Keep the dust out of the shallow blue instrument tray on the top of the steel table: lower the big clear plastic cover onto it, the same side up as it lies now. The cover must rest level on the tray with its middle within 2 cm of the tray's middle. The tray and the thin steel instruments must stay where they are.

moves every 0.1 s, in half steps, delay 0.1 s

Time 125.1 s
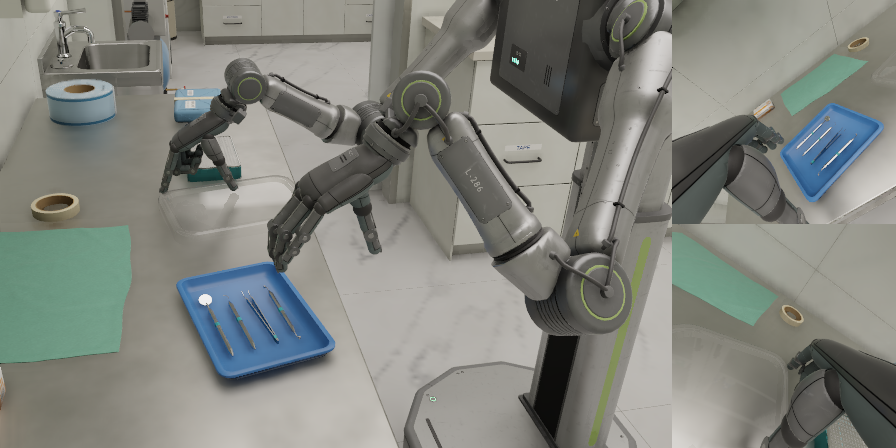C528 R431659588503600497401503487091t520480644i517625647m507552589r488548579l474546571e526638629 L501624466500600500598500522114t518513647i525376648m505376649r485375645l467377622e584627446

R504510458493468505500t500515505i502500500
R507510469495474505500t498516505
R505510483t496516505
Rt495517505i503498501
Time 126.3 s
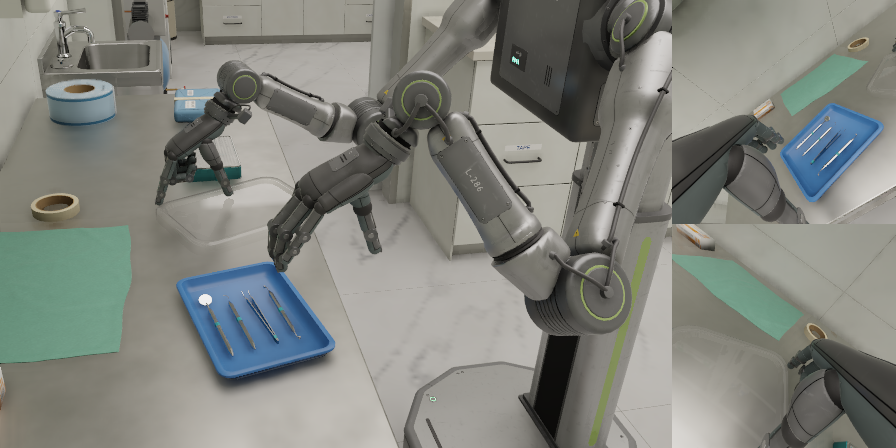C528 R432659578505600495406503466085t520486647i518627647m507552589r488548579l474546571e523636627 L501624466500600500598500522114t518513647i525376648m505376649r485375645l467377622e584627446

R515512482501482494500
R520512473499474494500i503491503
R523510467496466497500i503491503
R525510465496462499500t497512502
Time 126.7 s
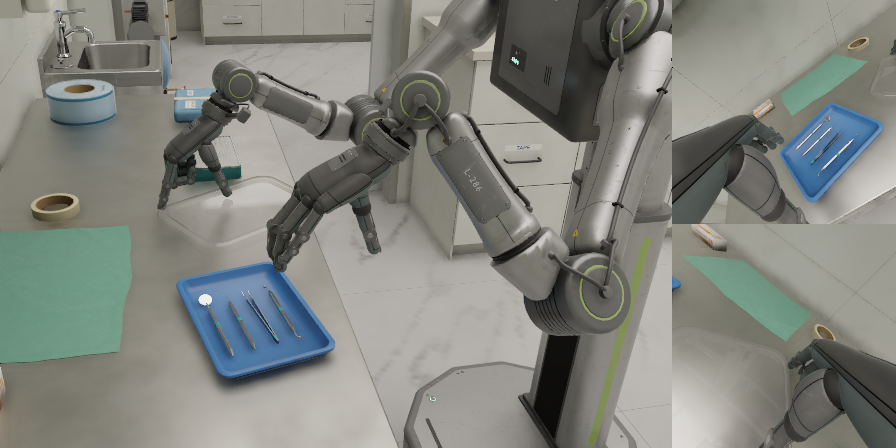C528 R434659575511599497410508457078t515492648i518625647m507552589r488548579l474546571e521634625 L501624466500600500598500522114t518513647i525376648m505376649r485375645l467377622e584627446

R526510463494460501500t498510502i502493502
R526510463494458499500t498509502
R525508465494458499500t499509502i502492502
R527508466494460499500t499509502i502492502
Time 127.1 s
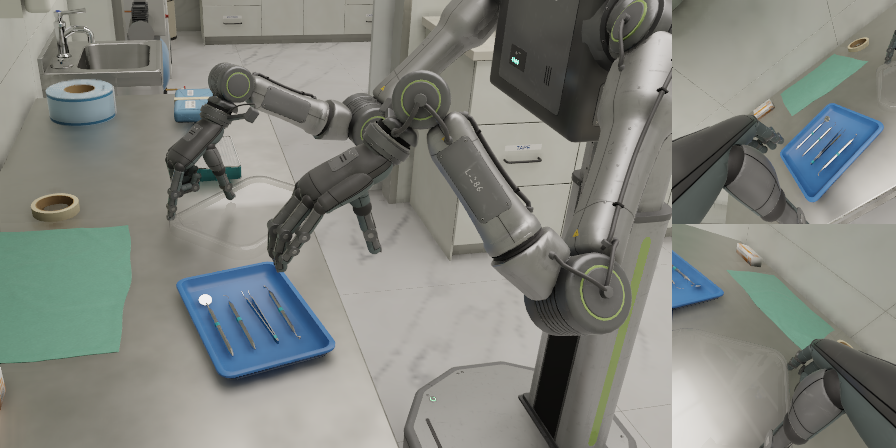C528 R438659568512599497420508440079t516490648i519622648m507552589r488548579l474546571e521633624 L501624466500600500598500522114t518513647i525376648m505376649r485375645l467377622e584627446

R529508466494460499500i501492502
R532508464494460499500t498509502i501492502
R534508465496460499500t498509502i501491503
R536508465496460497500i501491503
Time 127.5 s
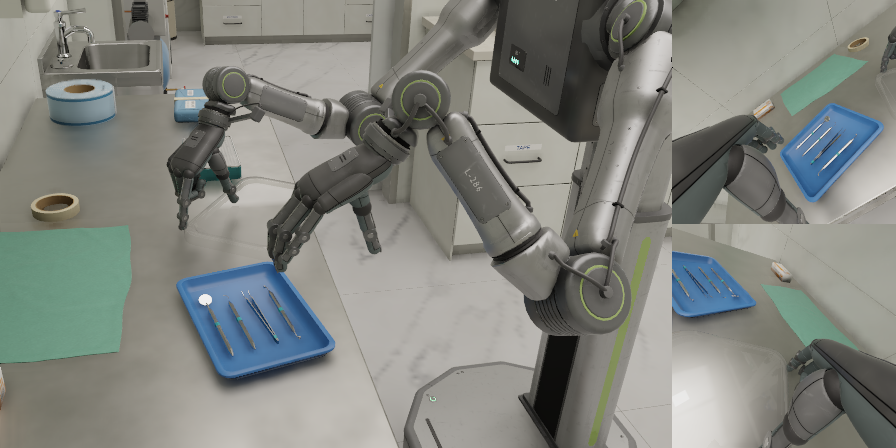C528 R442659562514599499437508423079t517488647i519620649m507552589r488548579l474546571e519631622 L501624466500600500598500522114t518513647i525376648m505376649r485375645l467377622e584627446

R538508465496460497500i501490502
R542508466494458497500t499509502i501492502
R544508464494458497500i501495501
R546508464497460495500t499509502i501497500
